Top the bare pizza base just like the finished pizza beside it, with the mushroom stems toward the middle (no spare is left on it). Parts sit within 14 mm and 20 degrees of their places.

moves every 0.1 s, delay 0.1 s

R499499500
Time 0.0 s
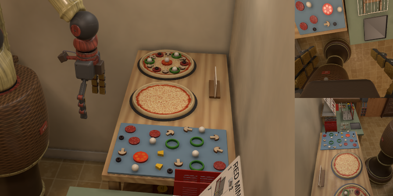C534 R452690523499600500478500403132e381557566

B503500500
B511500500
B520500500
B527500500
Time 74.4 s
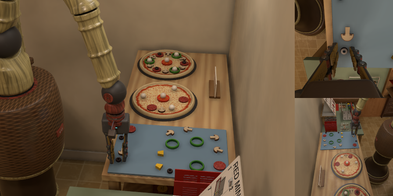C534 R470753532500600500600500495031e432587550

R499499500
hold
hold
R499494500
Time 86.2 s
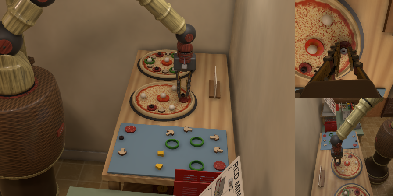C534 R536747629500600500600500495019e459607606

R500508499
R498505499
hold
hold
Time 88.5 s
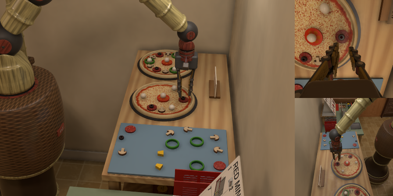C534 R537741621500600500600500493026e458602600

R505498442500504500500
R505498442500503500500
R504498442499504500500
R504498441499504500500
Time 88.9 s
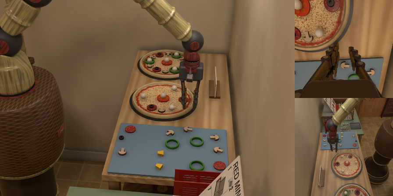C534 R540739594500600501599500488026e459601587

R504499441499504500500
R505504443500504500500
R505511447499504500500
R503518458499503500500
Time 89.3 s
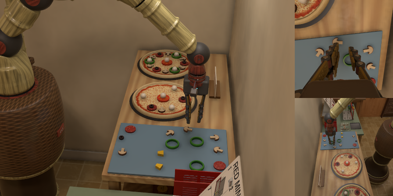C534 R542739573500600500598500482026e461603574

R501522474499503499500
R499518489
R499508497
hold
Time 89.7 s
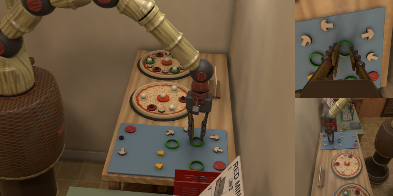C534 R544749557500600500597500478026e464610568

R499498500500500500500
hold
R499498499
R498498499500500500537
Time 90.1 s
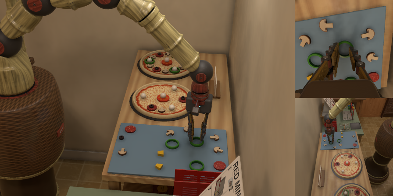C534 R544749557500600500597500478026e464610568

hold
hold
R499498500
hold
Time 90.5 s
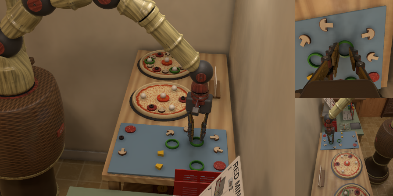C534 R544749557500600500597500478026e464610568

hold
hold
hold
hold
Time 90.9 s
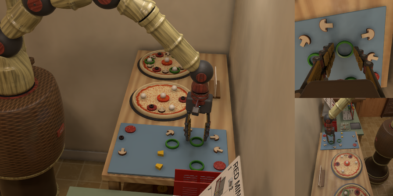C534 R544749557500600500597500478056e464610568

hold
R499500498
R500502497
R500505497
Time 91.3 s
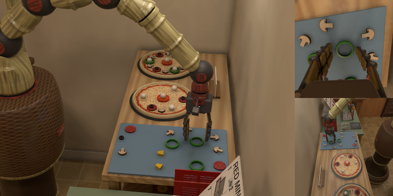C534 R544749557500600500597500478063e464611568

R499506499
R498505500
hold
R499499499
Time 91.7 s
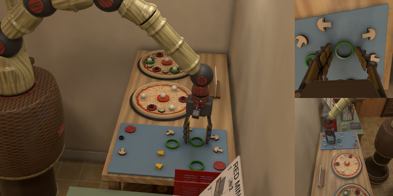C534 R544752557499600500597500478063e465613567

hold
hold
R499498499500500500488
hold
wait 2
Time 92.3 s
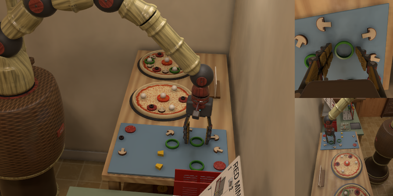C534 R544752557499600500597500478063e465613567

hold
hold
R499493500
R499484500
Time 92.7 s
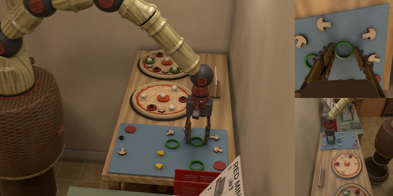C534 R544752557499600500597500478052e465613567

R497474507500501499500
R494467520
R492470535500502500500
R491481547500502501500
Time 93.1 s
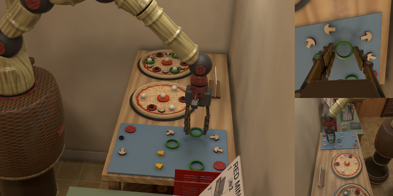C534 R543744560501600500597499477051e462606570

R490493553500503501500
R490497554501503500500
R489498554501503500500
R488498554501503500500
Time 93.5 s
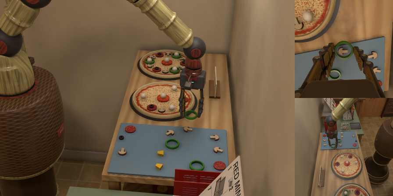C534 R539739585500600499596500472051e459601581

R489498554501503500500
R489498554501502500500
R489499555501502500500
R489498555501503500500
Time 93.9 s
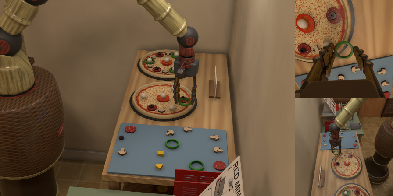C534 R535739608500600499595500469051e457599593

R489498554501503500500
R489498554501503500500
R489500554501503500500
R489502553501503500500
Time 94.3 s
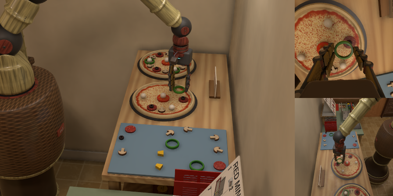C534 R531739629500600499594500465051e455600606

R491506544
R493512530501502500500
R496511516
R497505505501501500500
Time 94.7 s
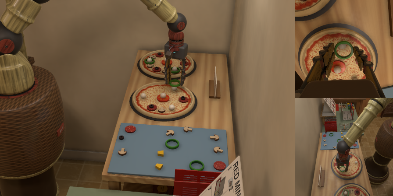C534 R528743648500600499592500462051e454604616

hold
hold
hold
R499504499
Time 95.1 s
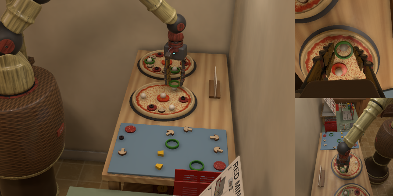C534 R528744649500600500592500461051e454605617

R499510499
R499514499
R499512499
R498509499
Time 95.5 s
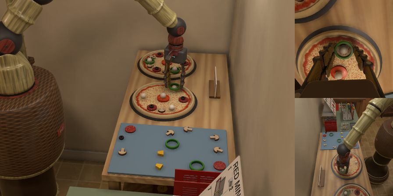C534 R528749649500600500592500461051e455608617

R498505499
hold
hold
hold
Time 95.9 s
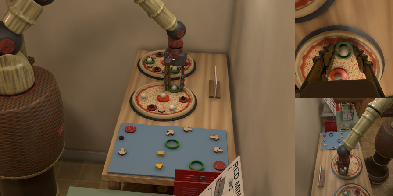C534 R528752649500600500592500461051e456610618

R499498499500500500511
hold
hold
hold
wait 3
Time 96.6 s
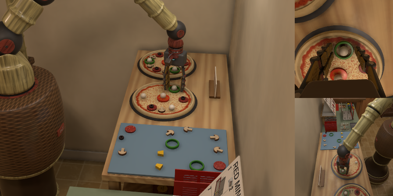C534 R528752649500600500592500461063e456610618

hold
R499492500
R499481500
R500471491500502500500
R501469475500506500500
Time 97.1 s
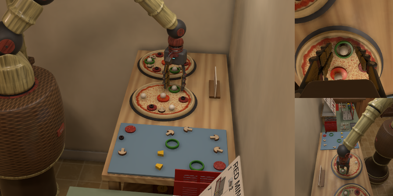C534 R528750649500600500592500461063e455608617

R502475460500511500500
R503485450500514500500
R504494445500516500500
R505498444500517500500
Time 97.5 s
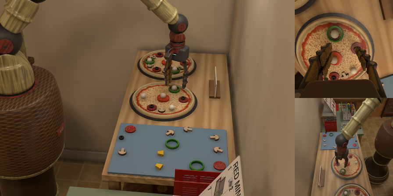C534 R529739635500600500586500449063e453600609

R505498444499517501500
R505497444499516500500
R504498443499516500500
R503499443500517500500
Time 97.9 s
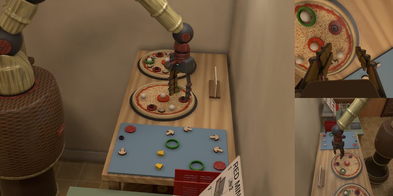C534 R532739611500600500571500429063e455598596

R503499443500517500500
R504498444499517500500
R504498444499516500500
R504498444499516500500
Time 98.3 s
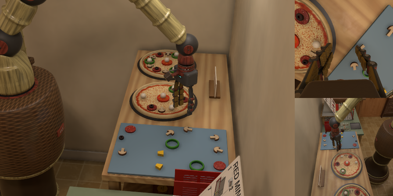C534 R534739587500600500551501414063e456598584

R504498444499517500500
R505498444500517500500
R505498444500517499500
R504498443499516499500
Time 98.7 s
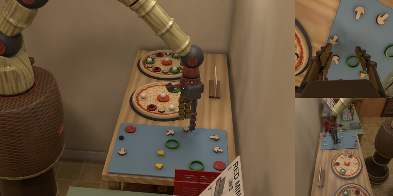C534 R536739564499600501529501404063e458600571

R504498443499516500500
R504499444499517500500
R504504446499517500500
R504511449499516500500
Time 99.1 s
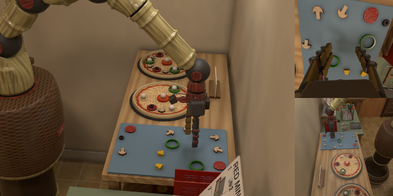C534 R538739543499600501508501400063e459603559

R502518459500515500500
R501523475500514499500
R500518490499510499500
R499508499
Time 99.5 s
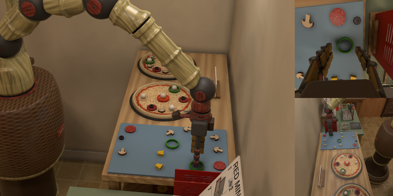C534 R540746523499600501482501402063e461612549

R499499502499501499500
hold
hold
hold
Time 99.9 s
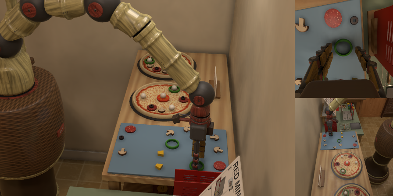C534 R540749523500600500477500403063e462613549

hold
R500498500
hold
hold
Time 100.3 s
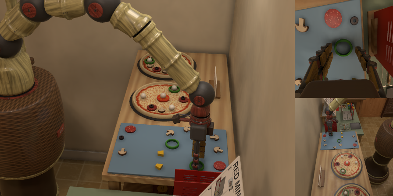C534 R540749522500600500478500403063e462613549

hold
R500502500
R500505500
R500507501
R499506500
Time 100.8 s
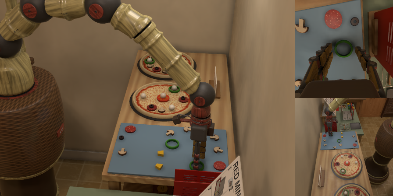C534 R541750523500600500478500403063e462615549

R499503500
hold
R499498500
hold
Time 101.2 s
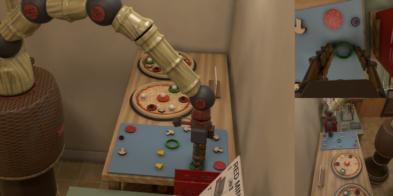C534 R541752523500600500478500403063e463616549

hold
hold
R499498500500500500489
hold
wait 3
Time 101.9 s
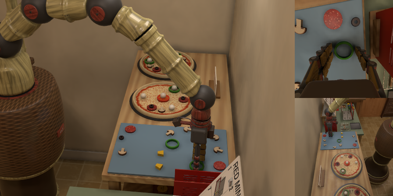C534 R541752523500600500478500403062e463616549

hold
R498493500
R498484500
R498474507500501500500
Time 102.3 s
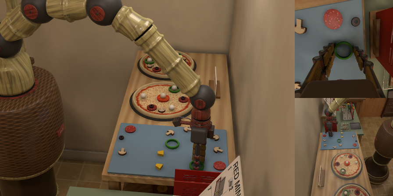C534 R541752523500600500478500403052e463616549

R495468519500502500500
R492471534500504500500
R490481545500505500500
R489492552501505501500
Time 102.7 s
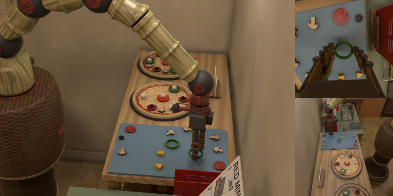C534 R540741530500600500475500403052e459606554

R489497553501505501500
R489499553501506500500
R488499552500506500500
R488497552500506500500
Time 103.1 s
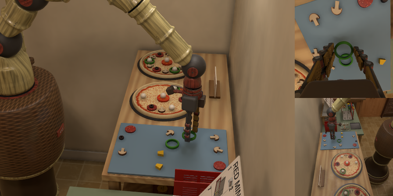C534 R536739549500600500468500405052e457600565

R488498552501505500500
R488499552501505500500
R489498552501506500500
R488498552501506501500
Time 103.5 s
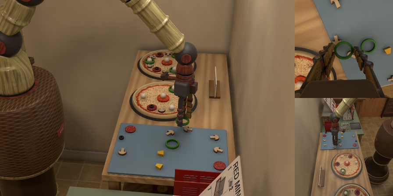C534 R531739575500600499459499409052e455596577

R489498552501505500500
R489500552501505500500
R488503550501506500500
R490507542501506500500
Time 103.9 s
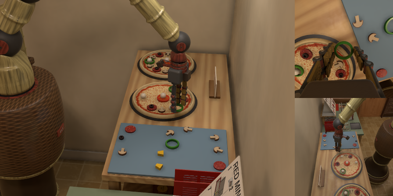C534 R526739597500600499452499412052e452595589

R493512529501505500500
R496511515501503500500
R498505505
hold
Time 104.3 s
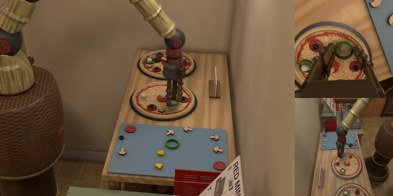C534 R524744611499600499446499416052e453597597

hold
hold
hold
R498504499
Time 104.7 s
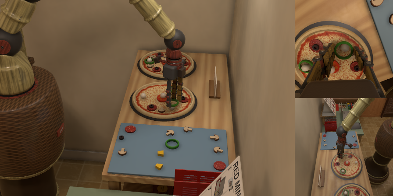C534 R524744611500600500446500416052e453597597

R498510498
R498514498
R499513499
R498509499
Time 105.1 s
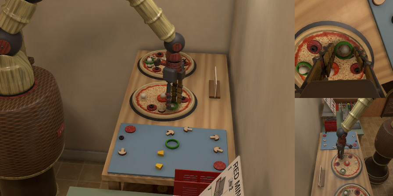C534 R523748611500600500446500416052e455600597

R499505499
hold
hold
hold
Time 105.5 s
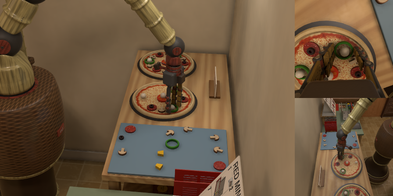C534 R523752611500600500446500416052e456602597

hold
hold
R498498499
hold
hold
hold
R499498499500500500507
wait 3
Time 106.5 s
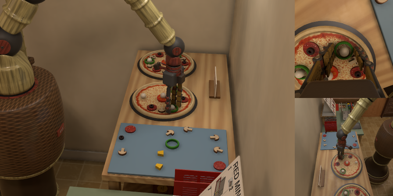C534 R523752610500600500446499416053e456602597

hold
hold
R498492500
R498481499
R499472491
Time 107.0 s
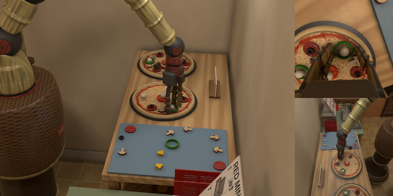C534 R523752610500600500446499416059e455601597

R498469475500502500500
R496475459500503500500
R496485449501504500500
R495494444500504501500
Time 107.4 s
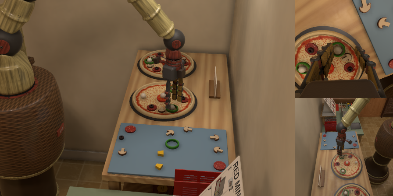C534 R523740601500600500444500417059e451593591

R496498442500505500500
R496498443499505500500
R495499443499504500500
R495503445499504500500
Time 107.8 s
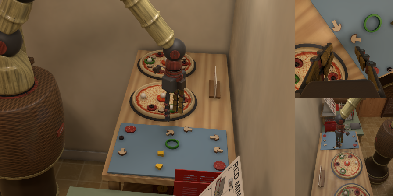C534 R521739578500600501438501421059e450592578

R495510447499504500500
R496517457499504500500
R498521473499504500500
R499518488499503500500
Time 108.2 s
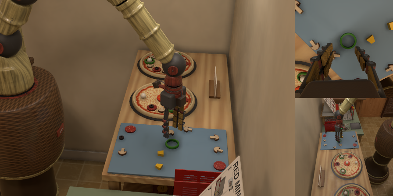C534 R520742558500600501434500425059e451595567

R499508497
hold
hold
hold
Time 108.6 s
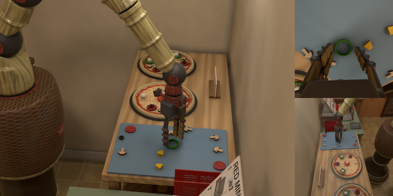C534 R520748553500600500432500427059e453598565

R500502499500500500504
R501506498
R501509499
R500508499
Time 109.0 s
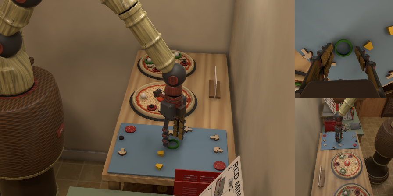C534 R520750553499600500432499427059e454599565

hold
hold
hold
hold
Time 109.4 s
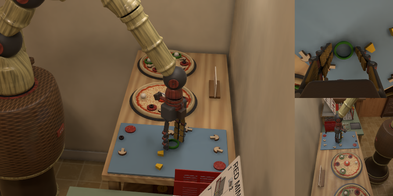C534 R520752553499600500432499427063e455601565

hold
R499499500500500500489
hold
hold
